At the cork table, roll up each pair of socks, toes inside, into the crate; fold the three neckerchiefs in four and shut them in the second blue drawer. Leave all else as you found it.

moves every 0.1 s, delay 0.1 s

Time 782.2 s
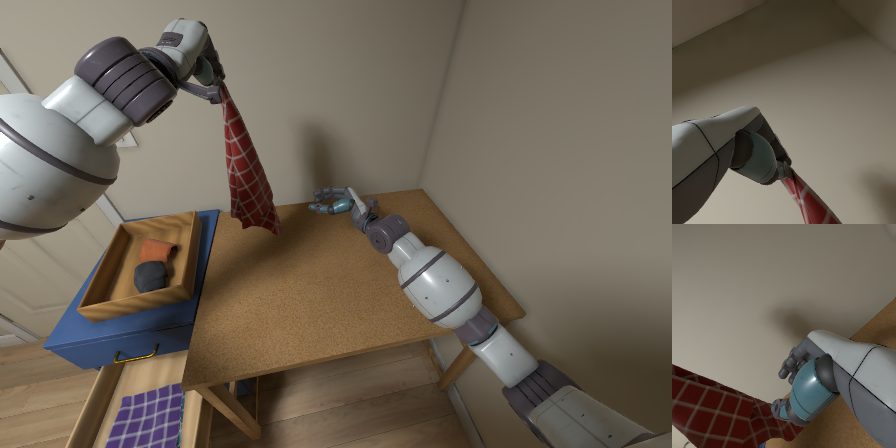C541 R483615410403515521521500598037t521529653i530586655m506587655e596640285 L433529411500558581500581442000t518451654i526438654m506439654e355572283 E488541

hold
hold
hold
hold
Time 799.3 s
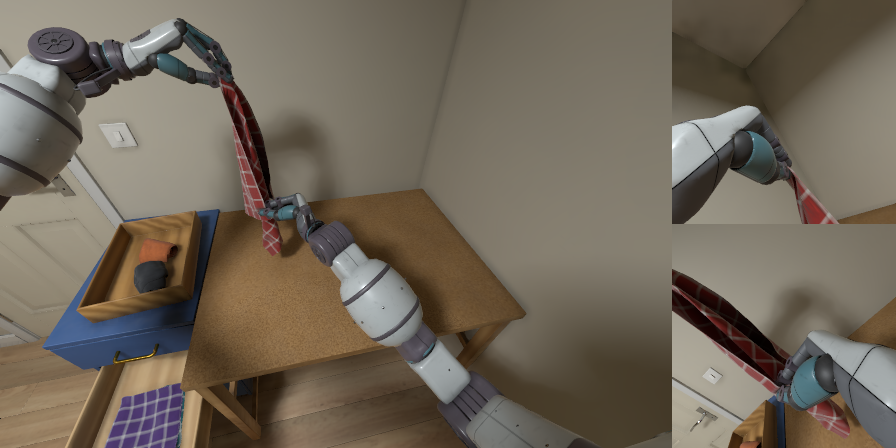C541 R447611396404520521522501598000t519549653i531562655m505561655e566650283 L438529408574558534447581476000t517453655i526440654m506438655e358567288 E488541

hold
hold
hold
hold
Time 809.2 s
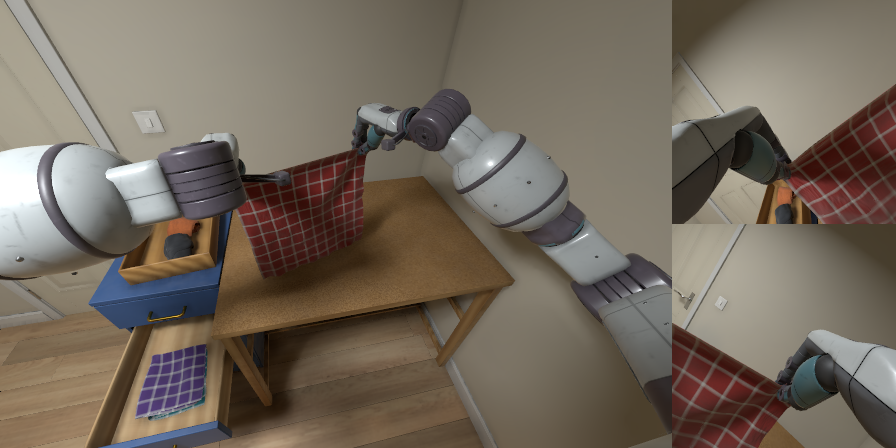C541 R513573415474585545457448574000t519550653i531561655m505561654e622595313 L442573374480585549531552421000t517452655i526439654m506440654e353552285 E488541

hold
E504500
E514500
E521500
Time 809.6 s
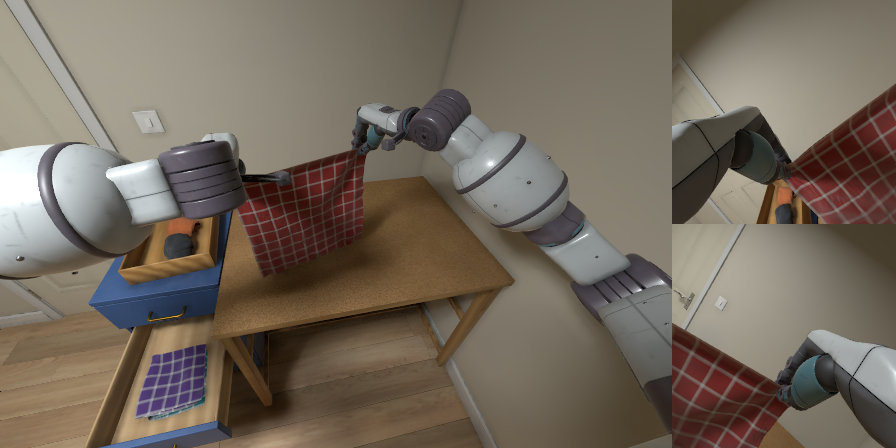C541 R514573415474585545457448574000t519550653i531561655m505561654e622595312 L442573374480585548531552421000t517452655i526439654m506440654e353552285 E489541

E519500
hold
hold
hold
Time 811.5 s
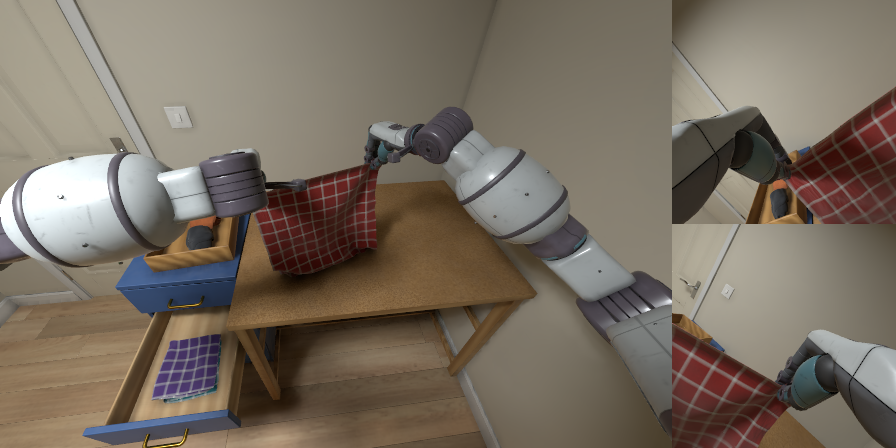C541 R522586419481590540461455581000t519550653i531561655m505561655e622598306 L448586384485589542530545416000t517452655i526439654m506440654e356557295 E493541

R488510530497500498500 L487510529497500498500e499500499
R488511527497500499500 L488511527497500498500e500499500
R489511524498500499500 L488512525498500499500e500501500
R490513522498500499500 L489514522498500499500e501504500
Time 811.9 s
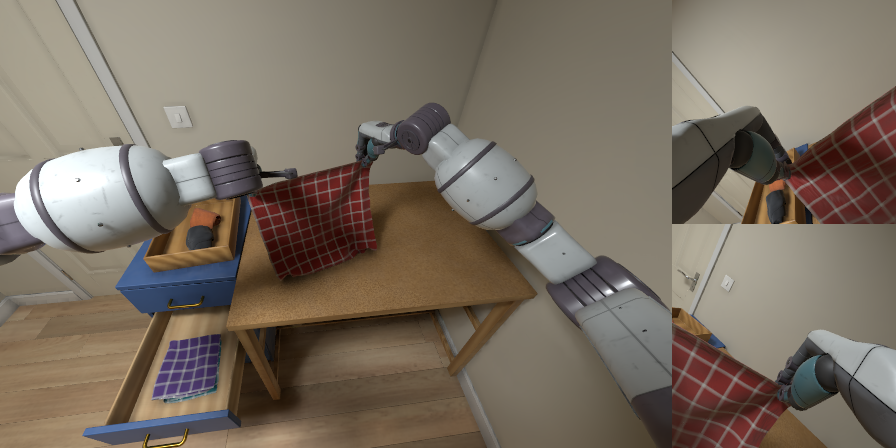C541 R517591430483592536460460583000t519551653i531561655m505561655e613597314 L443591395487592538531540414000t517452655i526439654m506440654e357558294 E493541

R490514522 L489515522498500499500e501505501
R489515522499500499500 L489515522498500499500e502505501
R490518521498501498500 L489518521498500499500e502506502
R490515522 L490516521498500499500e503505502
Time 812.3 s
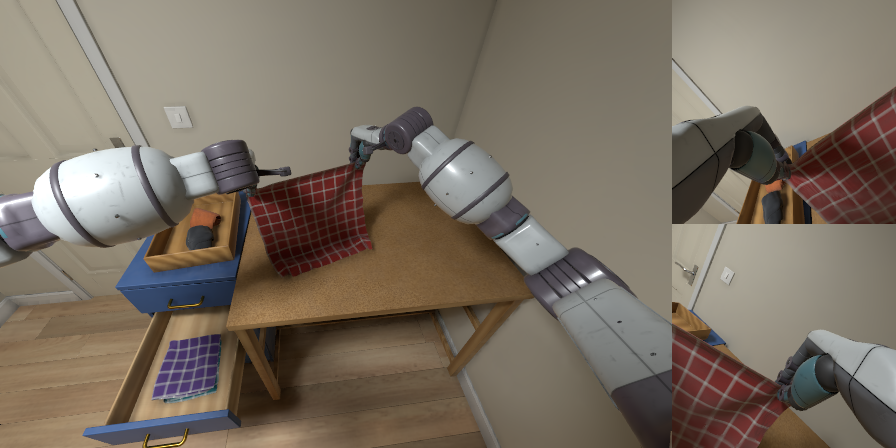C541 R513597439484593533460463584000t519551653i531562655m505561655e605598319 L439597404488593535532537413000t517452654i526439654m506440654e357559295 E493541

R491517521498500499500 L490517521e503506502
R490517520 L490516520499500499500e503506502
R491518520499500499500 L490518519e503506502
R490520519 L490519519
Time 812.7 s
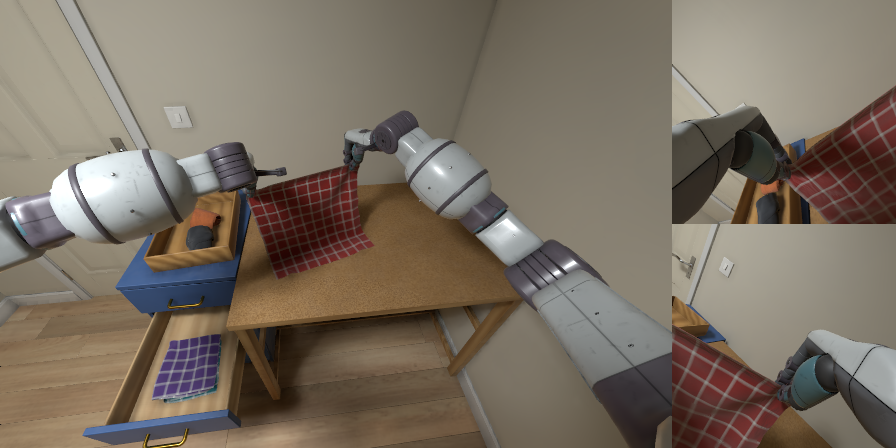C541 R509604448485594531459466585000t519551653i531562655m505561655e597597323 L435604412489594532532534412000t517452654i526439654m506440654e359561296 E493541

R491517519 L490519520
R491519518 L490519519
R492520519 L491520518
R492519519 L491519518
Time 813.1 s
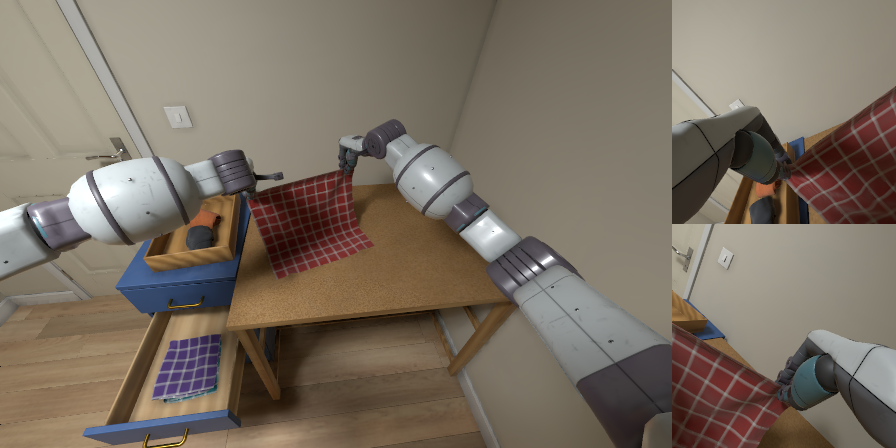C541 R505612455486594530459467585000t519551653i531562655m505561655e590598326 L431612420489594532532534412000t517452654i526439654m506440654e361565298 E493541

R491519518 L491520518e506506504
R491520518 L491520518e506505505
R491520518 L491520518
R492521518 L491521518
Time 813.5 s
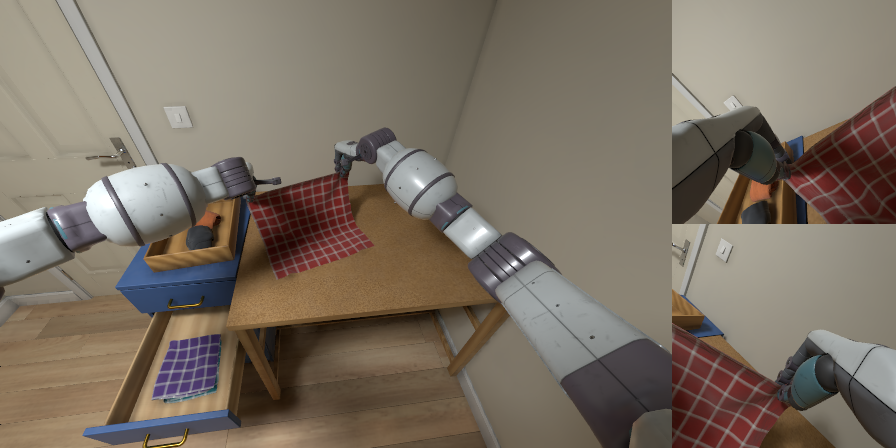C541 R502620463486594530459466585000t519551653i531562655m505561655e582598329 L428620428489594532532534412000t517452654i526439654m506440654e364567300 E493541

R491519518 L490519519
R492519518 L491519518
R492520518 L491521517
R492520518 L491521518e510506506
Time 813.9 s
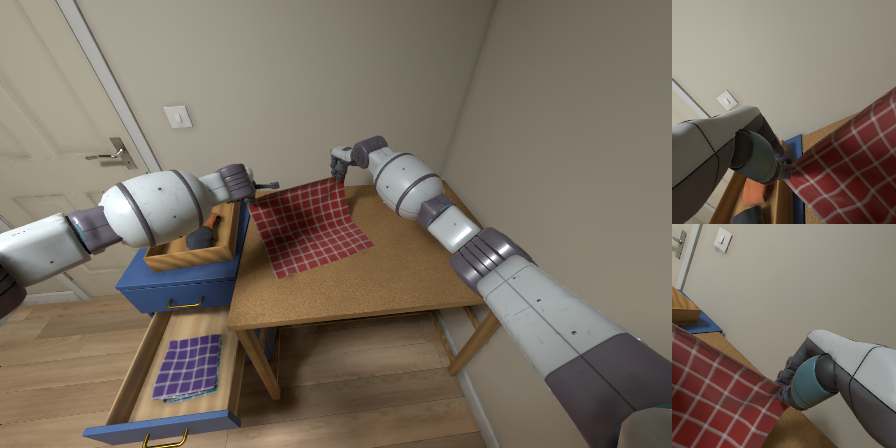C541 R498628470486594530459466585000t519551653i531562655m505561655e573597332 L424628435489594532532534412000t517452654i526439654m506440654e367571302 E493541

R492520518 L491520518
R491520518 L491519518500500501500
R492520517 L491521517
R493517514 L493517514
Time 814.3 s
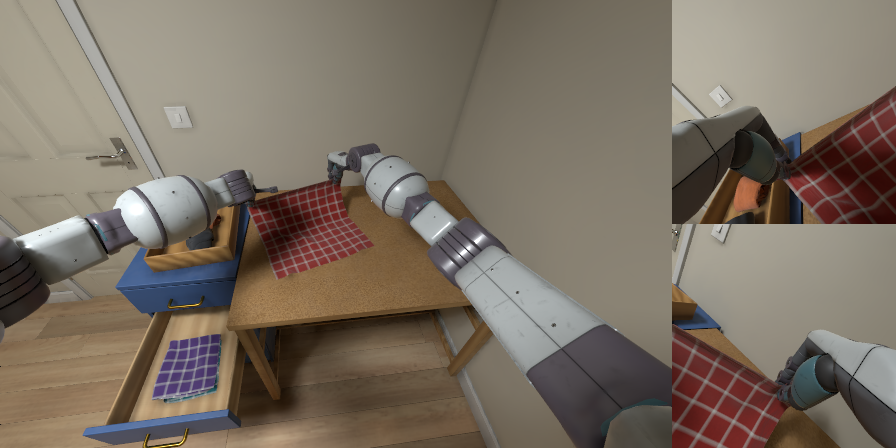C541 R495636478485594530459466585000t519551653i531562655m505561655e562593335 L421636443489594532532534411000t517452654i526439654m506440654e372574305 E493541

R495510510 L494511510
R498505505 L497504505
hold
hold
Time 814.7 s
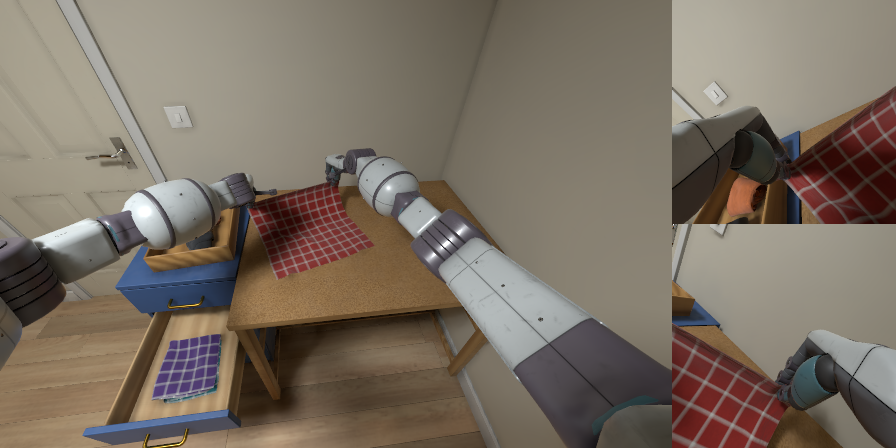C541 R493640481486594531459466585000t519551653i531562655m505561655e553590337 L419640447489594532532534412000t517452654i526439654m506440654e375576306 E493541

L500500499
R500500500
hold
hold
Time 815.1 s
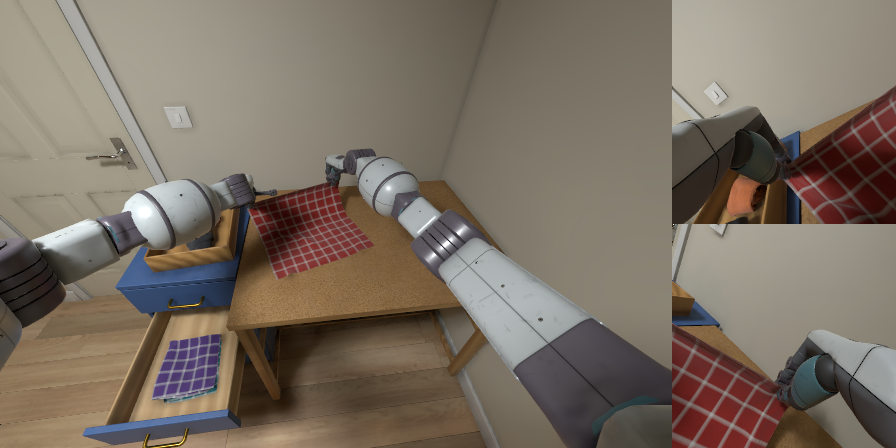C541 R493640481486594531459466585000t519551653i531562655m505561655e553590337 L419640446488594532532534412000t517452654i526439654m506440654e375577306 E493541

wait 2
R502494504 L501494504
R503488508501500501500 L503488508501500500500
R505481510 L505482510502499500500e504491507
R506482507502500501500 L505482507502499501500e504491506
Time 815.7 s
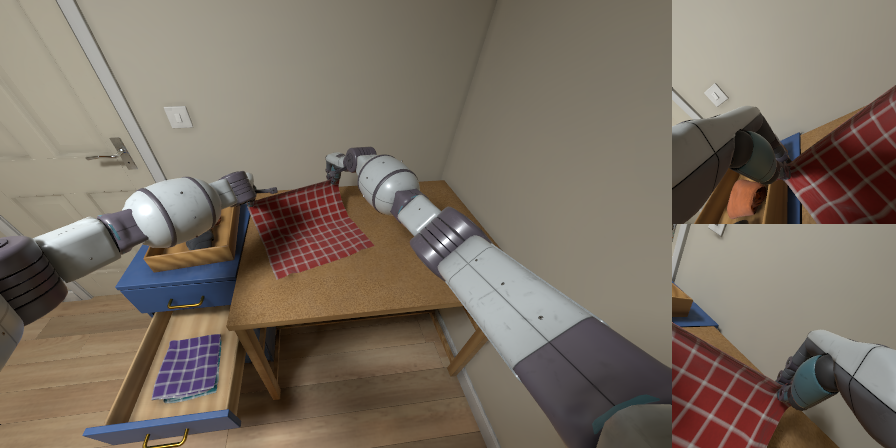C541 R493638483485594531460465585000t519551653i531562655m505561655e552588338 L420638448489594533532535412000t517452654i526439654m506440654e376576307 E493541

R508487504502500501500 L507486504
R508491500502500501500 L508492500501499501500
R508499492501500501500 L508499492502499501500
R509502486502500501500 L509501485
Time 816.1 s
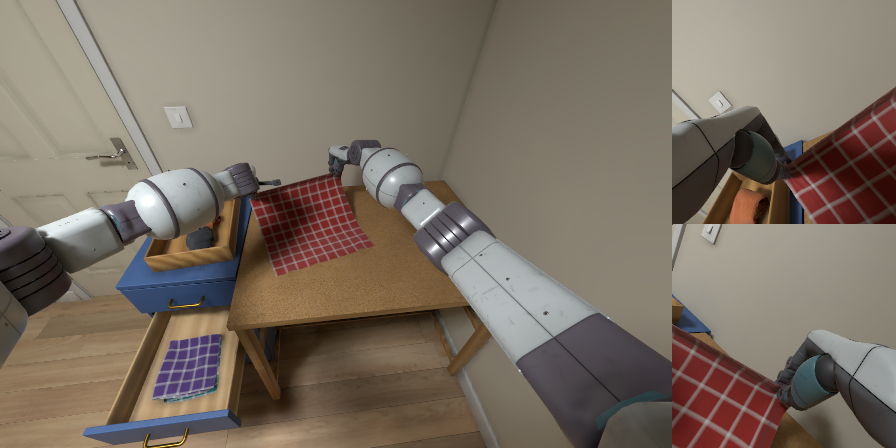C541 R496632485484593534460463584000t519551653i531562655m505561655e555587339 L422632450487593535533537413000t517452655i526439654m506440654e377574309 E493541

R510500480e538523487 L509499479502500501500
R510498476502500501500 L510499476
R511499474 L510500475501500501500e488501490
R510501475501499501500 L510500477501500500500e490500491
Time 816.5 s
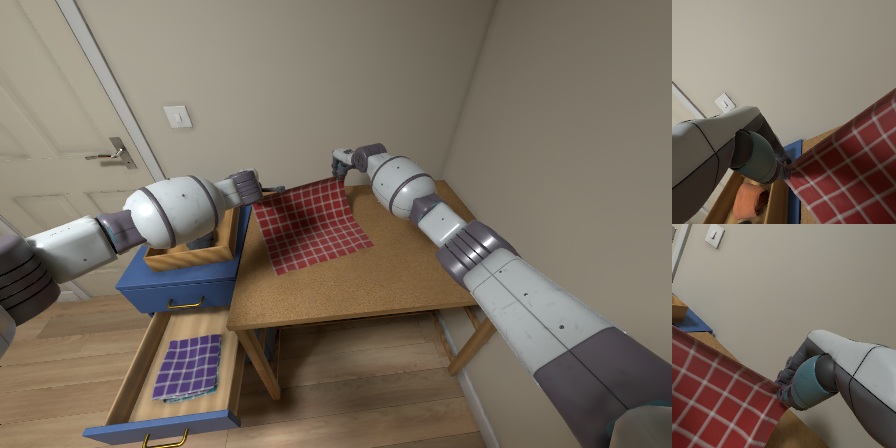C541 R500632478483592536461460583000t519551653i531562655m505561655e568595333 L426632442486592537532540414000t517452655i526439654m506440654e373575305 E493541

R510501478502499501500 L509501479501500501500e491501492
R509503480502500501500 L509504480501500501500e493504492
R510506481501500501500 L509507480502500501500e494506493
R509505481502500501500 L509505481
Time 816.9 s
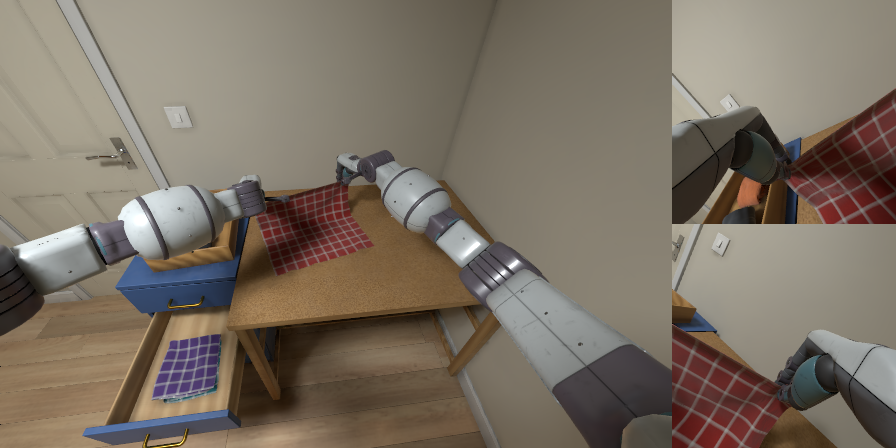C541 R504633468482591538461458582000t519551653i531561655m505561655e579603327 L430633433485591539532542415000t517452655i526439654m506440654e370576302 E493541

R510508481502500501500 L509508481502500501500
R509509481502499501500 L509509482502500501500
R508506486 L507507486
R505505490501500501500 L505505490
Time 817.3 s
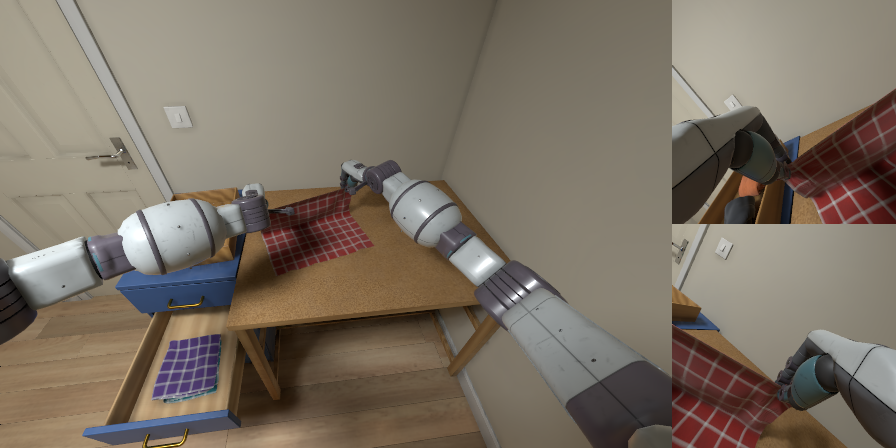C541 R507635461481589541462455581000t519550653i531561655m505561655e587610320 L433635426484589543531545417000t517452655i526439654m506440654e368579299 E493541

R502503495 L502503495500500500500
L500502498
hold
hold
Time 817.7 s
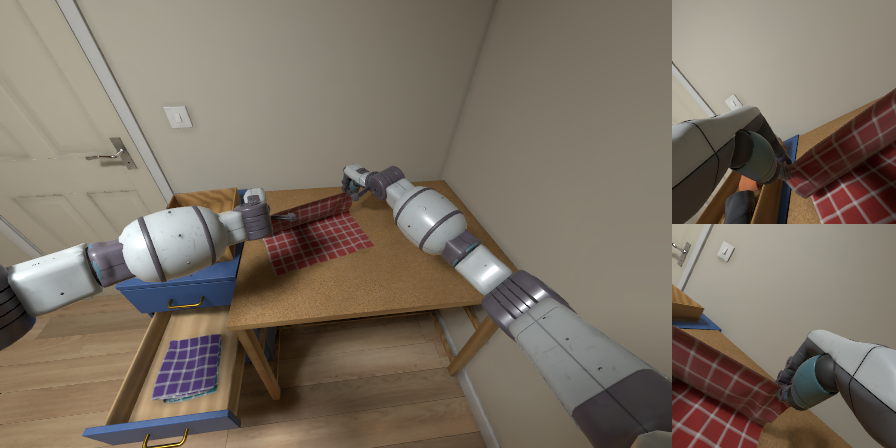C541 R509637458480589542462454580000t519550653i531561655m505561655e589612317 L434637423484589543531546417000t517452655i526439654m506440654e367581298 E493541

hold
hold
hold
hold
hold
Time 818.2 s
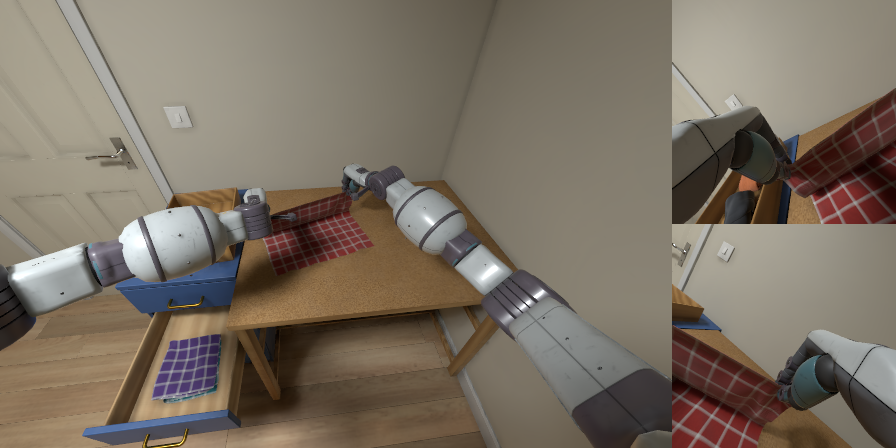C541 R509637458480589542462454580000t519550653i531561655m505561655e589612317 L435637423484589543531546417000t517452655i526439654m506440654e367581298 E493541

hold
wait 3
R502503496 L501503497501500500500
R504506491501500501500 L503506493502500501500e499502498
R507510486502501501500 L505510489502500501500e499504497
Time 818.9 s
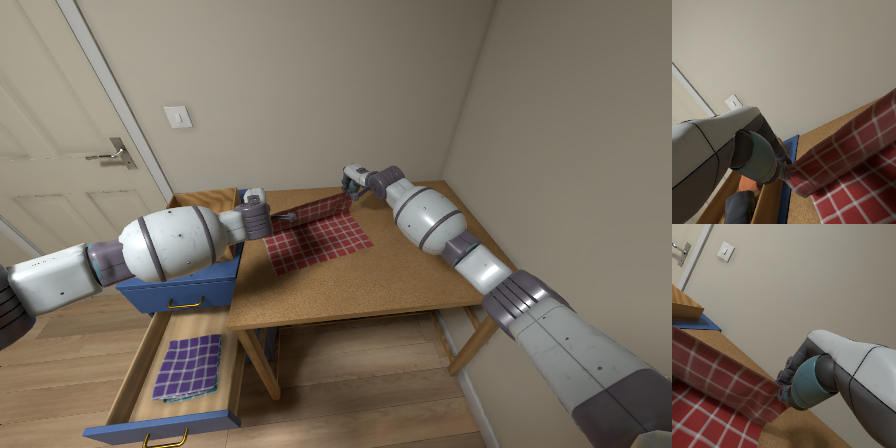C541 R509637458480589542462454580000t519550653i531561655m505561655e589612317 L435637423484589543531546417000t517452655i526439654m506440654e367581298 E493541

R508511484502501501500 L506510487502500501500
R508512484502501501500 L506512486502501501500
R507514483502501501500 L505513487503501501500
R507515483502502501500 L505513487503500501500
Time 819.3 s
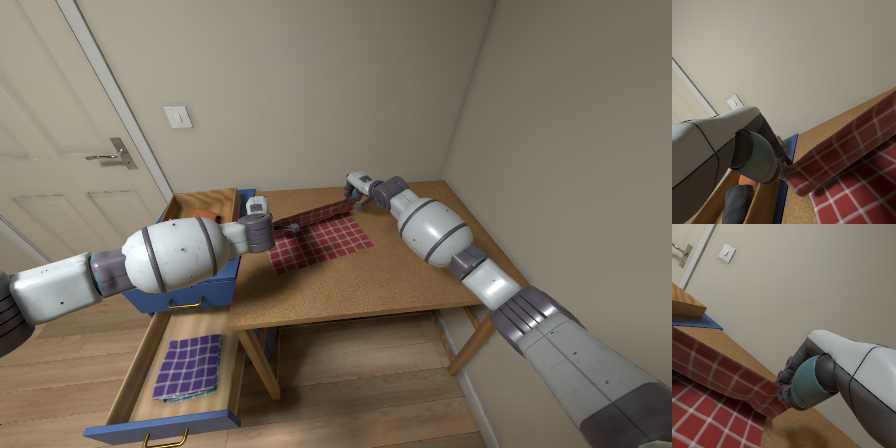C541 R511641452480587545464451579000t519550653i531561655m505561655e593618311 L437641418483587546530549418000t517452655i526439654m506440654e367584296 E493541

R507513484502502501500 L506515487502500501500
R507514485502501501500 L507514488502500501500e501507497
R508514485502500501500 L506514488502500501500
R507516485502500501500 L506515487502500501500
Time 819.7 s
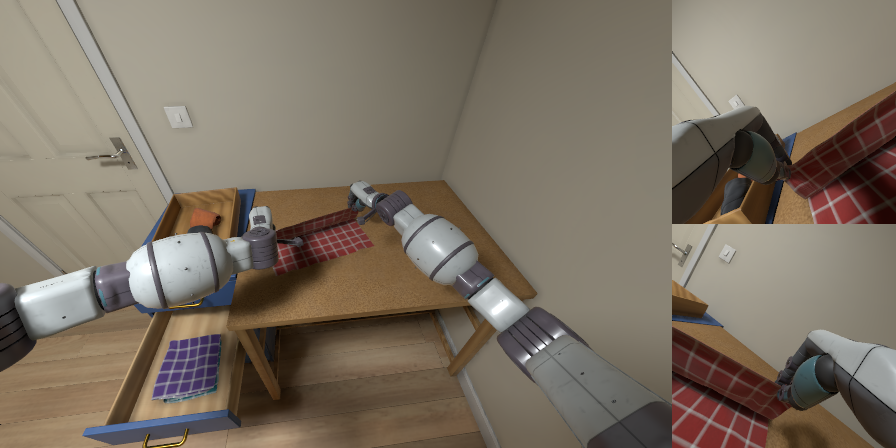C541 R514646445479586547466448579000t519550653i531561655m505561654e596624303 L439647413482585549529552420000t517453655i526440654m506440654e367588294 E493541

R508516485502500500500 L506516487502500501500
R507516486502500500500 L506516488
R507516486502500501500 L505516489502500501500
R506518486 L505517489e502509497
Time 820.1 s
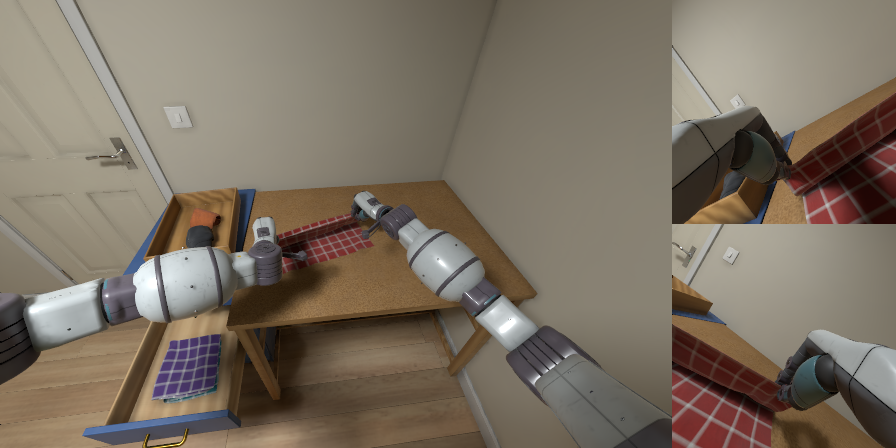C541 R517652439479584550467446577000t519550653i531561655m505561654e599629295 L441653408481584552528555421000t517453655i526440654m506440654e368592293 E493541

R506517487501500501500 L505517488e502508497
R506516488501500500500 L505517489501500500500e503508497
R506518488 L505518489e504509497
R505519489 L505519490
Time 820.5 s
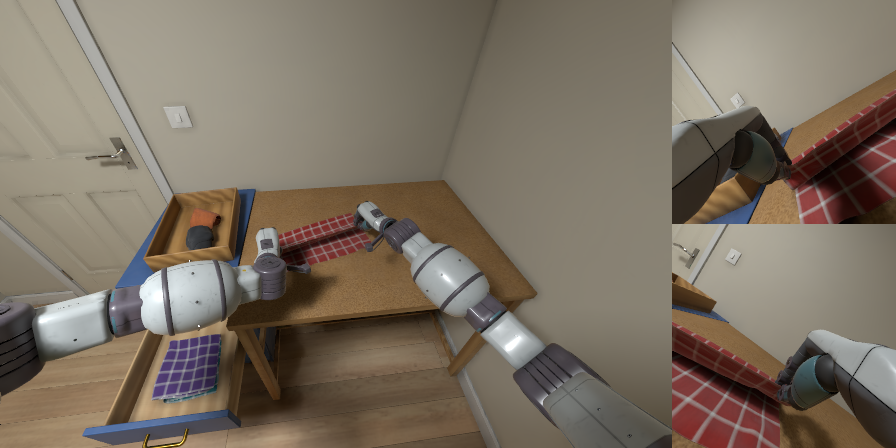C541 R520659434478583551467444576000t519550653i531561655m505561654e601633289 L443659403481583553528556422000t517453655i526440654m506440654e369596291 E493541

R505519490 L505518491
R504515493 L504515493
R503511495 L502510495
L501506497
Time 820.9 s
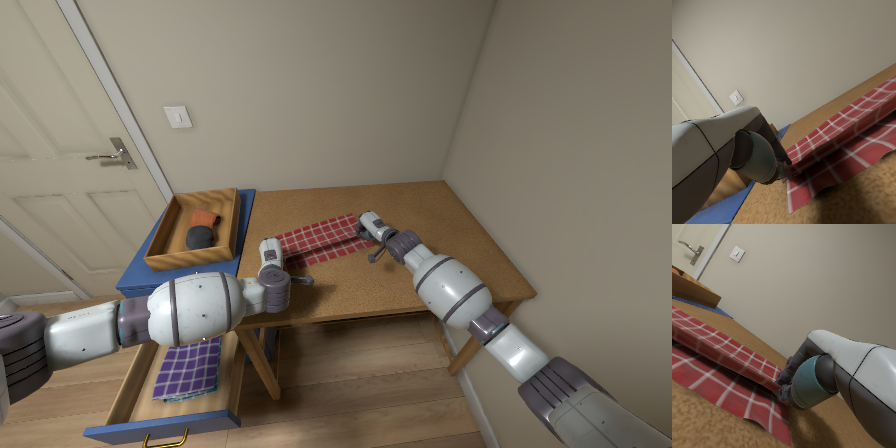C541 R522667430478583551467444576000t519550653i531561655m505561654e601636284 L445666400481582553528557423000t517453655i526440654m506440654e370600290 E493541

R501502499
hold
hold
L500501500
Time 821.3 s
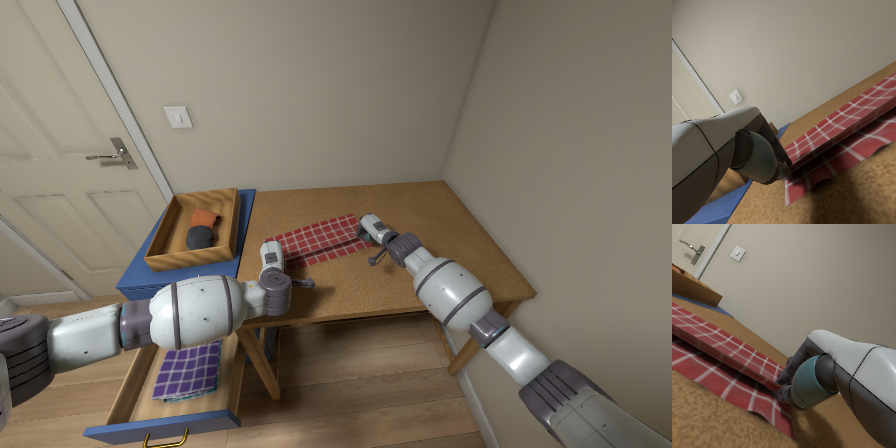C541 R522668429478583551467444576000t519550653i531561655m505561654e602636283 L446668399481582553528557423000t517452655i526440654m506440654e371601290 E493541

hold
hold
R500499501
hold
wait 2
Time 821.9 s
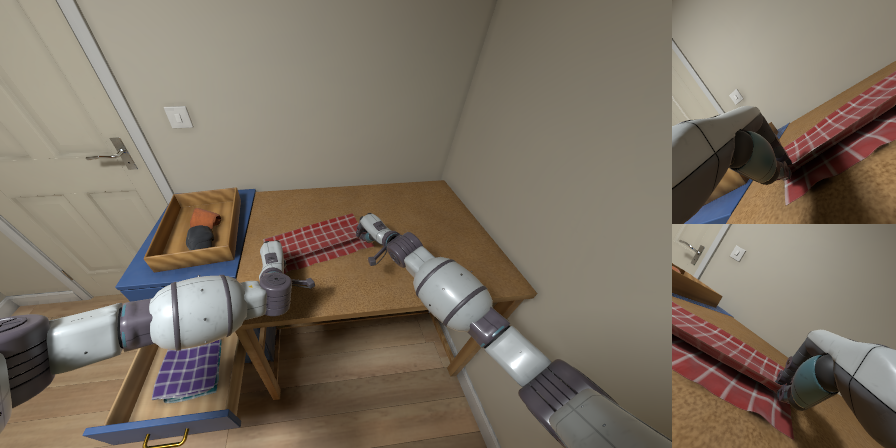C541 R522668429478583551467444576000t519550653i531561655m505561654e602636283 L446668399481582553528557423000t517452655i526440654m506440654e371601290 E493541

R502500498 L500500500
R503499496501500500500 L500499499
R503498494 L500499499
R502498494 L500498499
hold
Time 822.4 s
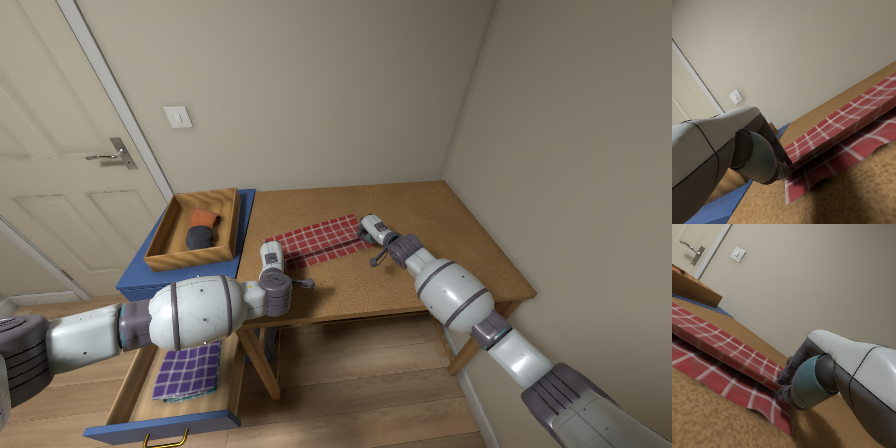C541 R523667428478582552467443576000t519550653i531561655m505561654e602636282 L446668398481582553528557422000t517453655i526440654m506440654e370600289 E493541

R501500499
hold
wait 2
R500499500t505524491i497485493m502492496 Lt507470489i502513495m501505497
R500499499t504515495i498492496m501497498 L500499499t505479493i502507497m501502498
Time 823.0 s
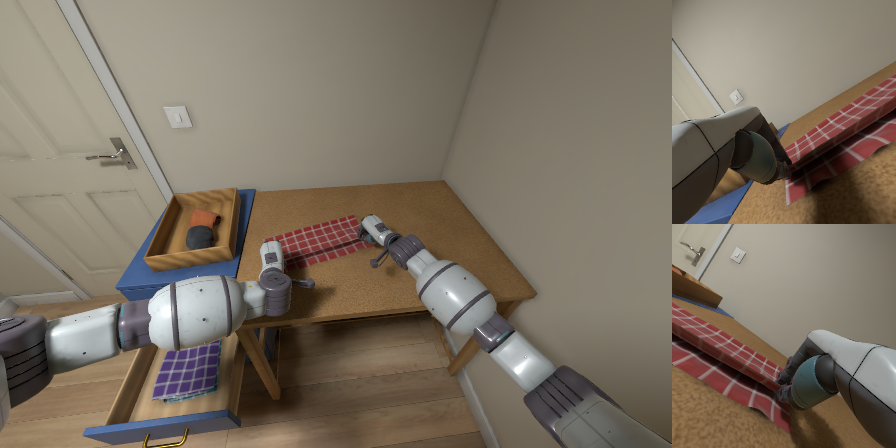C541 R523667427478582552467443576000t519550653i531561655m505561654e603637281 L446667398481582553528557422000t517453655i526440654m506440654e370600289 E493541

R500498499t503502499i500506501m501505499 L500499499500501500500t504494497i503497500m500495500
Rt503494500i501503498m500510500 L500499499t504502499i502491501m500490501
Rt503489500i501516501m501513500 L500499499t504505498i503484501m500486501
Rt502488500i500513499m501512500 Lt505507498i502482500m500487501
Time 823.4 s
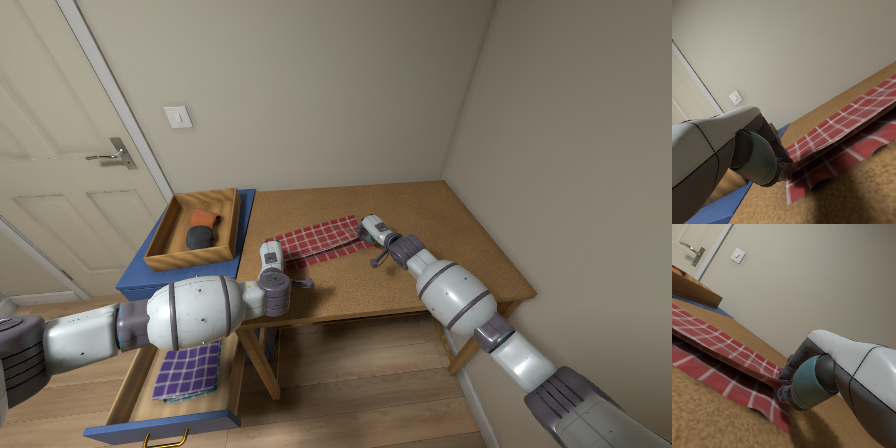C541 R523667427478582552467443576000t520550653i530567655m506566654e603637281 L446667398481582553527557422000t518454654i529438655m506435654e370600289 E493541

R500500500t501493500i500510500m500505500 Lt502506499i501488499m500494500
Rt500499500i500500499 Lt500502500i500498500m500499500
Ri500497500m500498500 Lt499500501i499503500
Lt499499501
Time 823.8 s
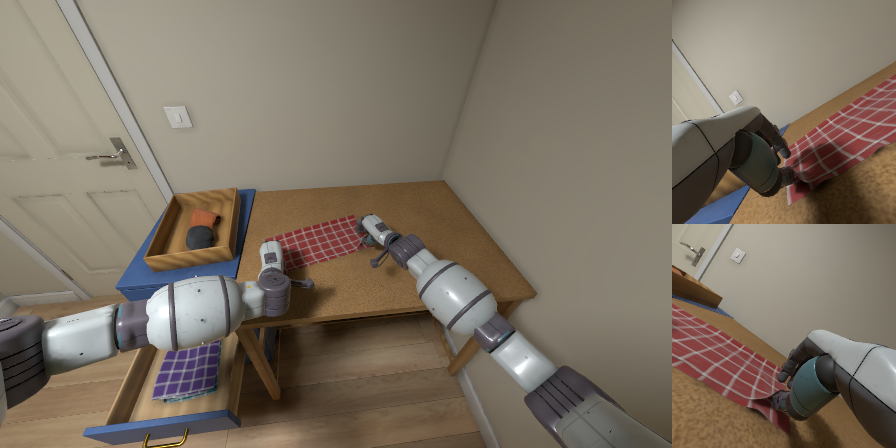C541 R523667427478582552467443576017t522539653i530578654m506576654e603637281 L446667398481582553527557422016t522460652i530422654m506424654e370600289 E493541

R500500499t500499500i500500501m500501500 L501500499t499501500i499500500m500499500
R502499496 L502499496i500499500
R504498491t500497500i500503500m500503500 L504498492t500502500i500498500m500498500e500498501
R507496486499501500500 L507496486499499500500t500503500i500498500m500498500e499499501
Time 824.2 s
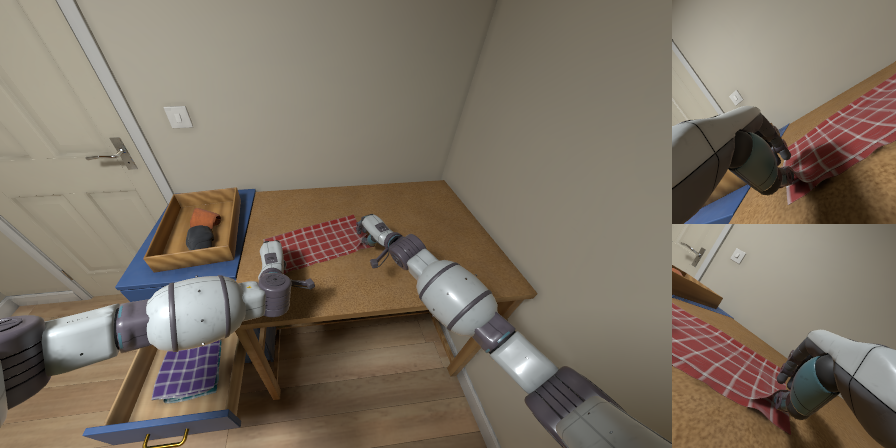C541 R523666426478583552467444576016t521540653i530576655m506576654e604637280 L446667397481582553527557422015t521460653i529424655m506424654e370600289 E493541

R508496482 L509495482i500498500m500498500e499500499
R510496479 L510496479e499503497
R509493480499500500500t500499500i500501500m500501500 L510493481499500500500i500498500m500499500e497500497
R508493483497501499500 L508493484497503499500i500499500m500499500
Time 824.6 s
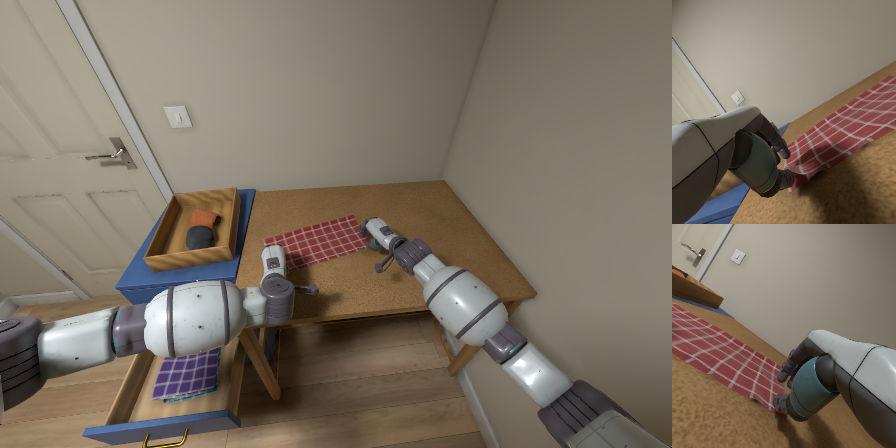C541 R526665419478583552468444576020t521538653i530578654m506578654e607637274 L449665391481583553528556422020t521462653i530422655m506422654e369600288 E493541

R506491488497503499500t500498500i500502500m500502500 L505490488496505499500t500502500i500498500m500498500
R503486491496504499500 L502487491496508499500
R502484492496505498500t500497500i500502500m500503500 L503484492496510499500t500503500i500498500m500498500
R502479494496506498500i500502500e499499503 L502480494495510499500i500498500m500498500
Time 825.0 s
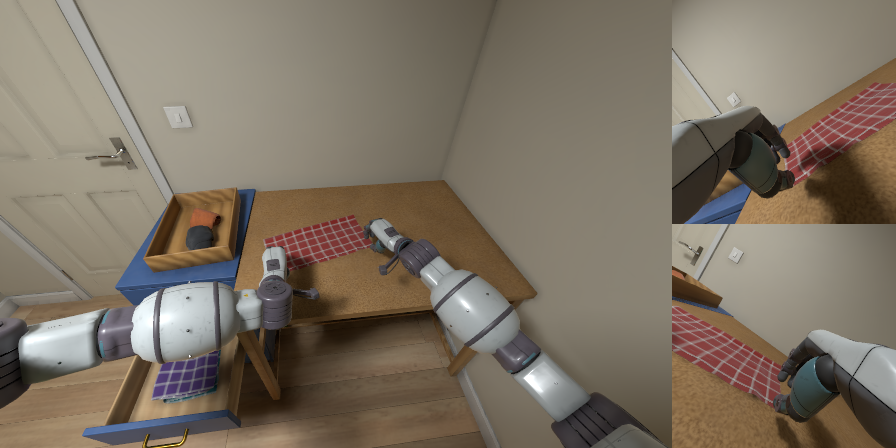C541 R529661413481585549470448580023t521536653i530580654m506580654e610638270 L452661385485585550523552418023t521464653i530420655m506420654e365597286 E493541

R502478495495506498500t500498500i500502500m500503500e498498505 L502476495495510499500t500502500i500498500m500498500e482475495
R502473497495506499500t500498500i500502500e498497509 L501473497495510499500t500502500i500498500m500498500e481472495
R500473498496505499500i500502500m500502500e496498510 L500473498496510499500t500502500i500498500m500498500e482473494
R500477499497504499500 L500477499496508499500m500498500
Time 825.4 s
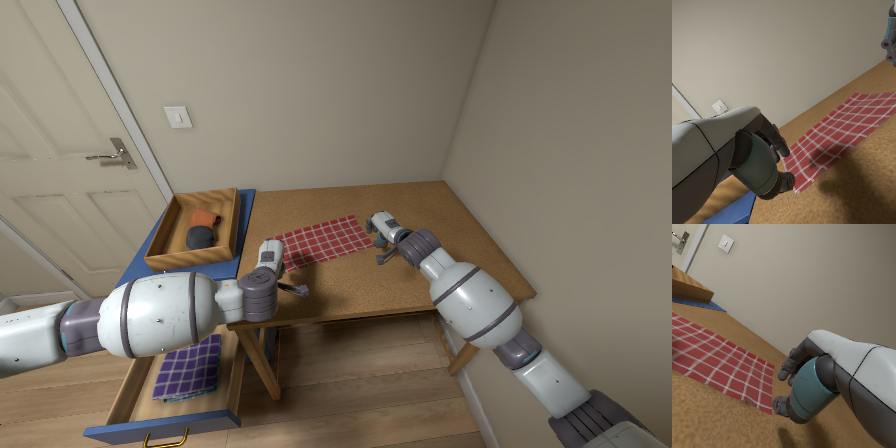C541 R530652411486588545476453585028t521534653i530582654m506583654e609637272 L453652383493588546511547412028t521466653i530418655m506418654e358588284 E493541

R500483500498503499500 L499483500497506499500
R500492499 L500491500
R500498500499500499500
hold
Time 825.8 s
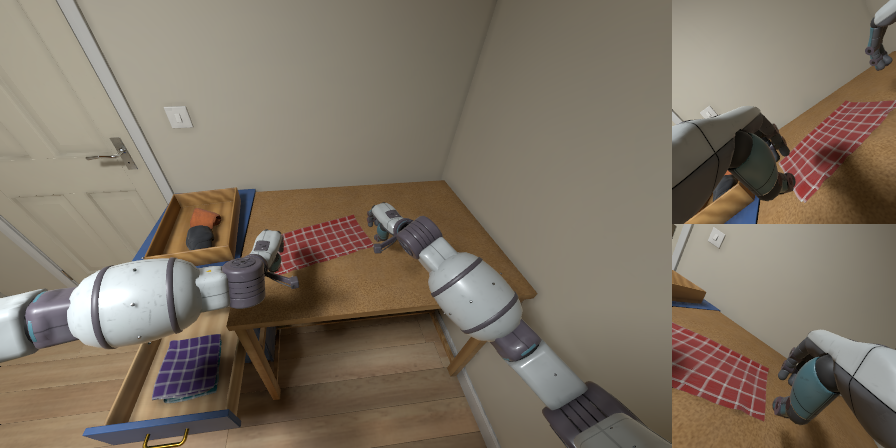C541 R530645411489590543479456587030t521533653i530584654m506584654e608637275 L453645382498590543504543410030t521467653i530417655m506416654e354582283 E493541

R500499501
hold
Rt500499500i500501500 L500500500t501501500i500499500
R499499500499502500500t500498500m500501500 L499499505499502500500
R497497501497504500500 L498497512497505501500
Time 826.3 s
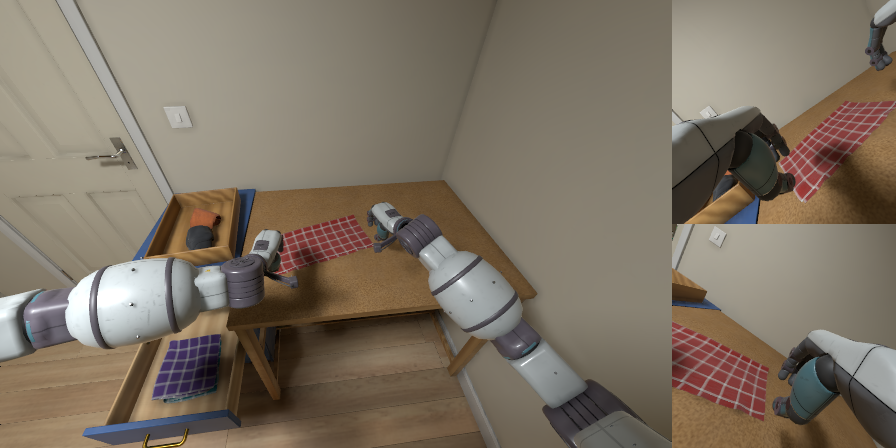C541 R530645411490590542479457588030t521533653i530584654m506584654e609636275 L453645382498590543504543410031t521467653i530417655m506416654e354582283 E493541

R495495502495506500500t501497500i500503500m500503500 L496495521495508501500t500501500i500499500m500499500
R493494503493507500500t501499500i500501500m500501500 L495494526493510502500e498476510
R492494503492509500500t500496500i500504500m500504500 L493494530492511502500t500502500i500498500m500498500e500472513
R493492504492509500500t500499500i500501500m500501500 L494492531492512502500t500501500i500499500m500499500e501471513
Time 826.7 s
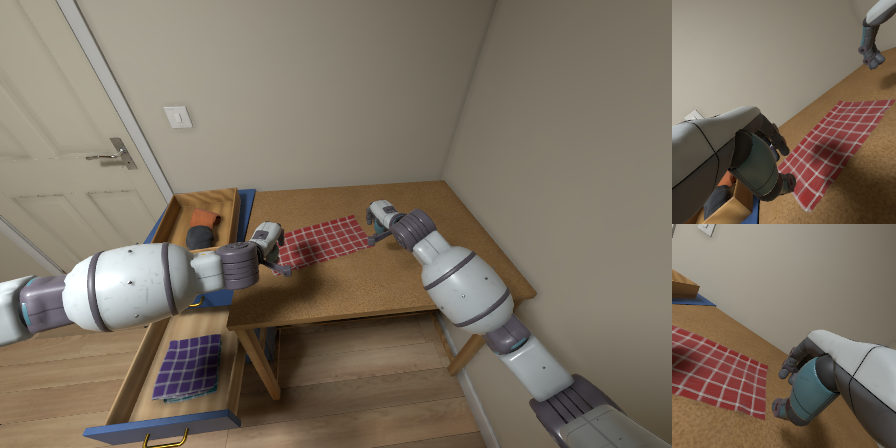C541 R529643411492593537485462591035t521530653i530586655m506586654e603637279 L452643389500593538494537407033t521468653i530415655m506416654e353576285 E493541

R493492503492509500500t500496500i500504500m500504500 L494492531492513501500t500502500i500498500m500498500e503472514
R493492503492509500500t500499500i500501500m500501500 L494492531493513501500i500499500m500499500e506471516
R492494503492509500500t500496500i500504500m500504500 L494493531493512502500t500502500i500498500m500498500
R492492504492509500500t500499500i500501500m500501500 L494492531492512502500i500499500m500499500
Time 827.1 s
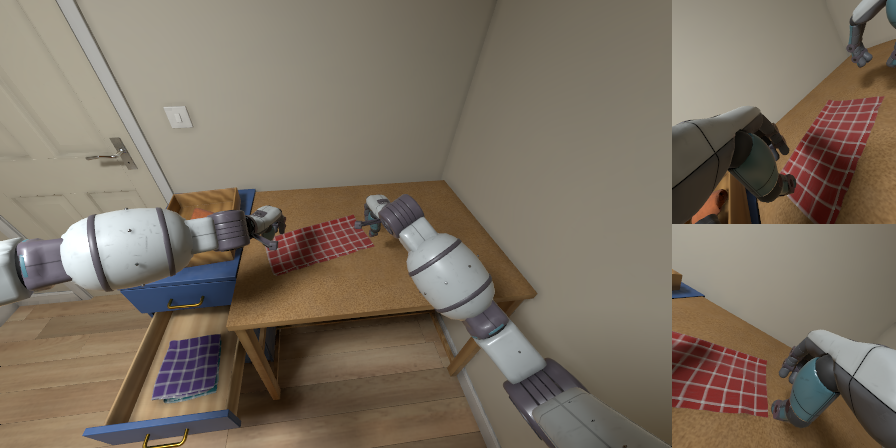C541 R526640412496596527497473596041t521528653i530589655m506589654e595638286 L450641401503596527477527407036t521470653i530413655m506414654e355565291 E493541

R493493504492509499500t500496500i500504500m500504500 L494493530492512502500t500502500i500498500m500498500
R493493504492509499500t500499500i499500500m500501500 L494492531492512502500i500499500m500499500
R493492504492509500500t500496500i500503500m500504500 L493492531492512502500t500502500i500498500m500498500
R494493503492509500500t500499500i500501500m500501500 L493491532492512502500i500499500m500499500e524481524
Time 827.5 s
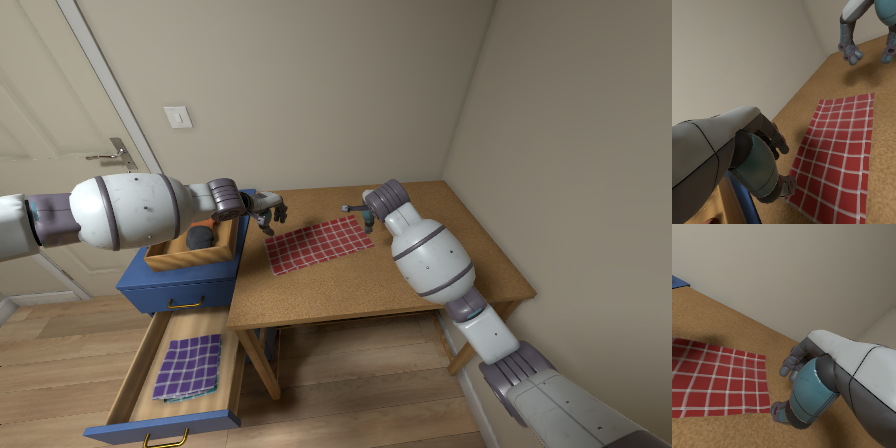C541 R523638413499599517510484598047t521525653i530592655m506592654e585636294 L448638413503599516460516410039t521472653i530412655m506412655e362551301 E493541

R494492503492509500500t500496500i500504500m500503500 L494493532492511502500t500502501i500498500m500498500e523498521
R493493503492509499500t500499500i500501500m500501500 L495494531492512502500i500499500m500499500e525509520
R493493503493508499500t500496500i500503500m500503500 L496494526494511502500i500499500m500499500e524510518
R496494503495506499500t501495500i500505500m500505500 L497493520496508501500t500501500m500499500
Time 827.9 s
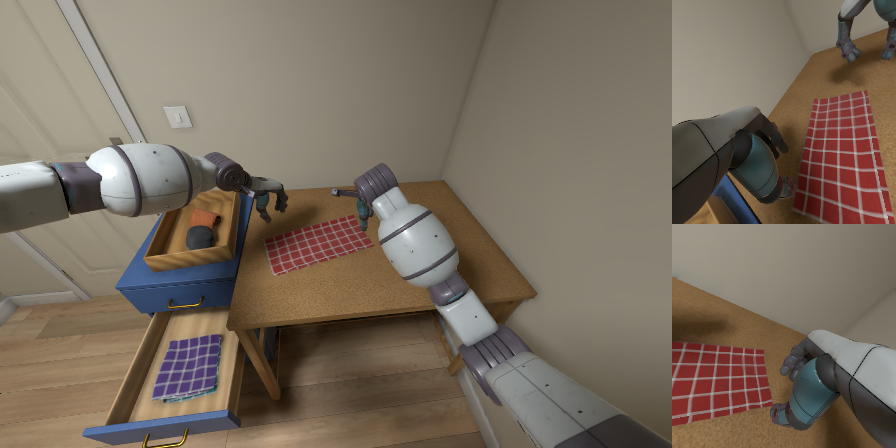C541 R521635413500600505522495597052t521522653i530595655m506595654e577633302 L445635425501600504445504417043t521474653i530410655m506410655e372548310 E493541

R498498501497504500500 L499498510497505501500
Ri500503500
hold
hold
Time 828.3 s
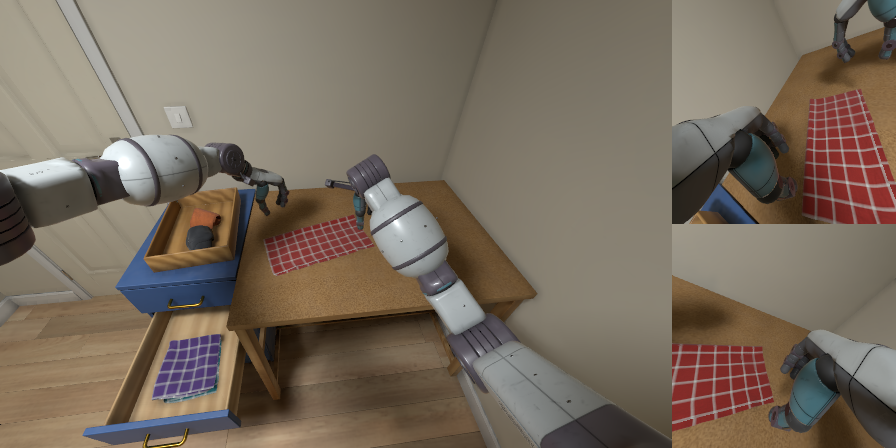C541 R520634414500600500529500596061t522518653i530599655m506599654e572631305 L445634431500600499438500422045t521475653i530410655m506409655e377551314 E493541

hold
R499500500
hold
R499500500
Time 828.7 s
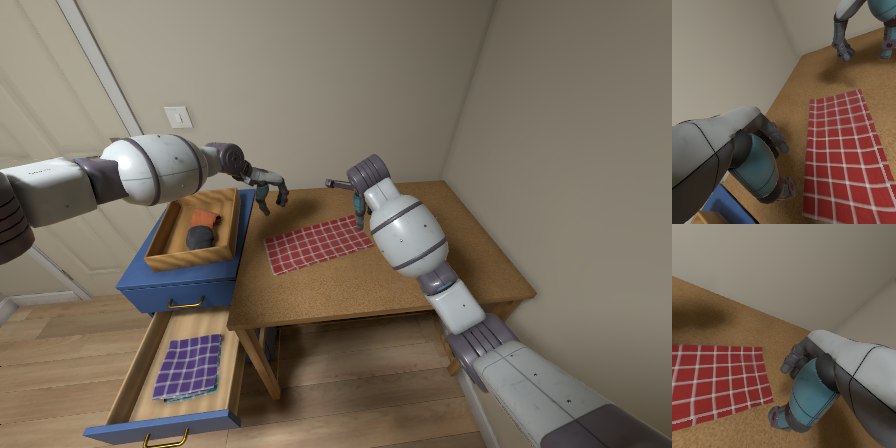C541 R520633414500600500529500596061t522517653i530599655m506599654e573631305 L445633431500600500438500421045t521475653i530410655m506409655e377551314 E493541

L500500500
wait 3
B500502498
B500506495
B499510492
B499514489
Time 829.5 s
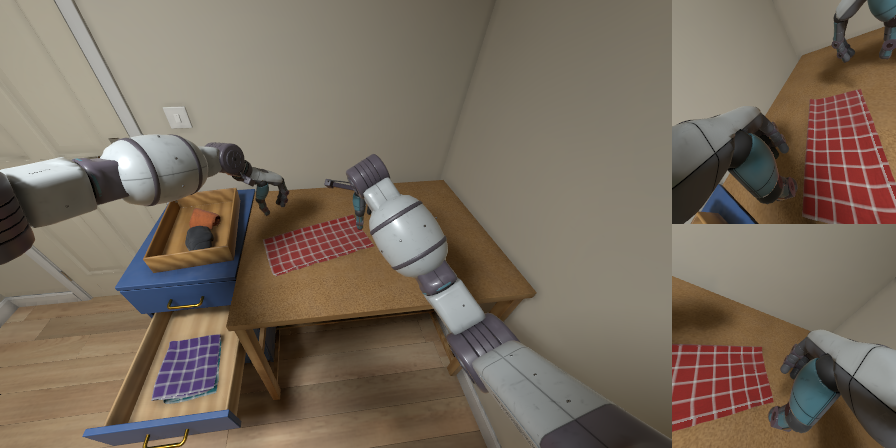C541 R519634414500600500529500596061t522517653i530599655m506599654e572631305 L445633431500600500438500421045t521475653i530410655m506409655e377551314 E493541

B499518486
B499522482
B499525479
B499528477
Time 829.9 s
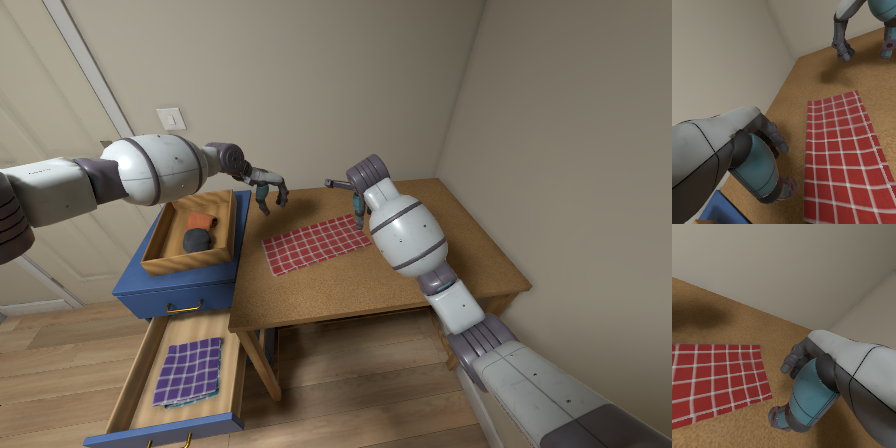C541 R519633414500600500529500596061t522517653i530599655m506599654e572631305 L445633431500600500438500421045t521475653i530410655m506409655e377551314 E493541

B499531475
B498534473
B498536471
B499538470
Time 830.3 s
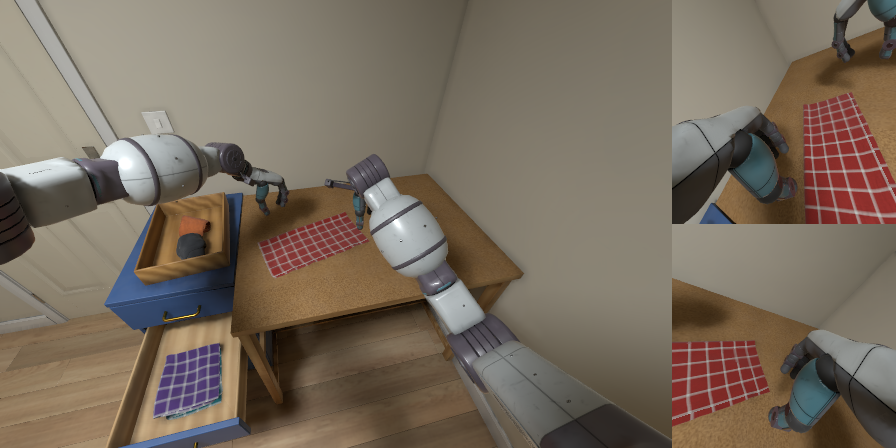C541 R519634414500600500529500596061t522517653i530599655m506599654e572631305 L445633431500600500438500421045t521475653i530410655m506409655e377551314 E493541

B499540468
B499541467
B498541466
B498541467
